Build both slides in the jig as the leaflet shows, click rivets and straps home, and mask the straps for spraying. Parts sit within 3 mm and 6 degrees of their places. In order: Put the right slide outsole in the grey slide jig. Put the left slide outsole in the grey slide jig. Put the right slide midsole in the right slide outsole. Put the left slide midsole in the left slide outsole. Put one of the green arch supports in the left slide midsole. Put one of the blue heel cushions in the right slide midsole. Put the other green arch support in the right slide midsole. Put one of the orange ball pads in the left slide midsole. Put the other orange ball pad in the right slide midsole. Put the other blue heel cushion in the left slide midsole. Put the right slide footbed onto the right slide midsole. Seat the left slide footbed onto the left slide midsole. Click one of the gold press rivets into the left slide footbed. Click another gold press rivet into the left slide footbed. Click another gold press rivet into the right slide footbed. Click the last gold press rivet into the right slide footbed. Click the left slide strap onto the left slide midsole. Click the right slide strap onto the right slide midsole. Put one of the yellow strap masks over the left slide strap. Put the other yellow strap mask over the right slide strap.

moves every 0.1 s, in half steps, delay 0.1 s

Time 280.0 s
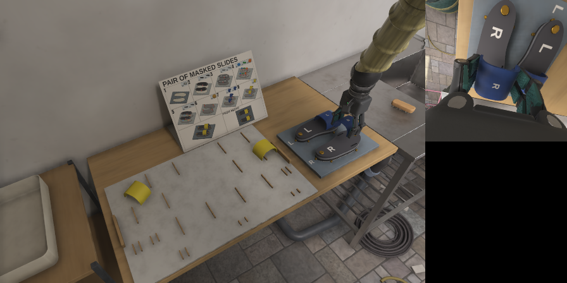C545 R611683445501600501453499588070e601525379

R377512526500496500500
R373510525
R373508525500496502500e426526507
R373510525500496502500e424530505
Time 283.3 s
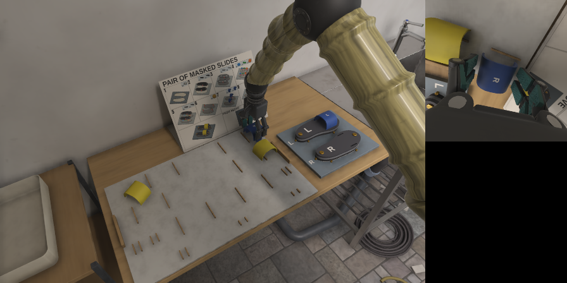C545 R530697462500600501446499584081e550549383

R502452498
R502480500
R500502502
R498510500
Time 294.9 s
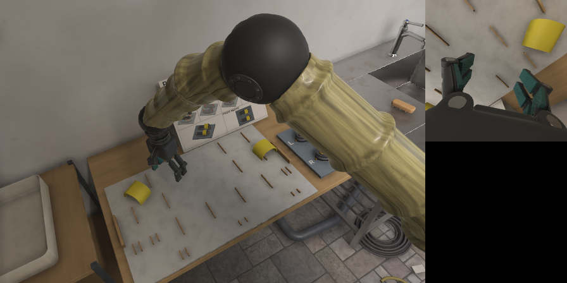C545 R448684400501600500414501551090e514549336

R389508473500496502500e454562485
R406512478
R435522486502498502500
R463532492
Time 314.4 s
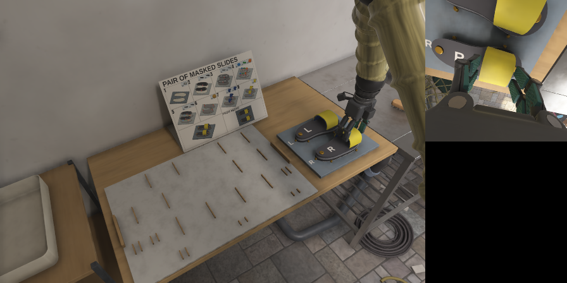C545 R618688444501600501588499548068e572536383

R501416496500500500540e473468449
R499408496500500500540e470470447
R498416498e475474452
R500434500e483480463
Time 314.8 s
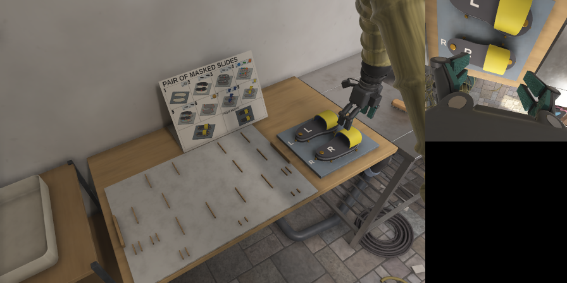C545 R618672443501600501588499548111e567530373

R502456500e489488476
R502474498e494494487
R500488500e497498495
R498496500e498502500
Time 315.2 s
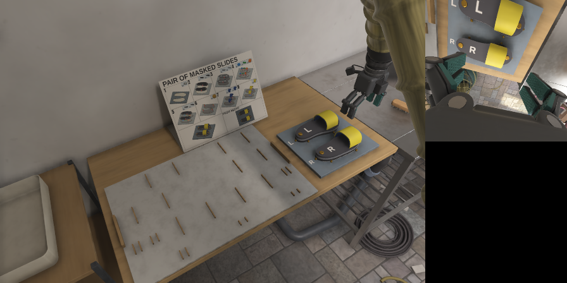C545 R619661443501600501588499548111e565526367

Re500502500
hold
hold
hold
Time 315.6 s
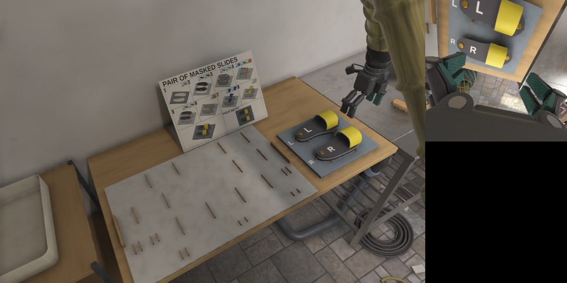C545 R618661443501600501588499548111e565526367

hold
hold
hold
hold
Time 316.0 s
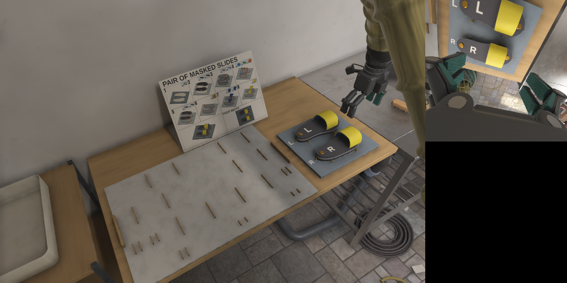C545 R618661443501600501588499548111e565526367

hold
hold
hold
hold
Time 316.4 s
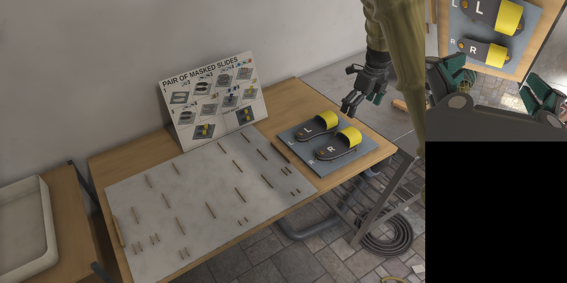C545 R618661443501600501588499548111e565526367

done
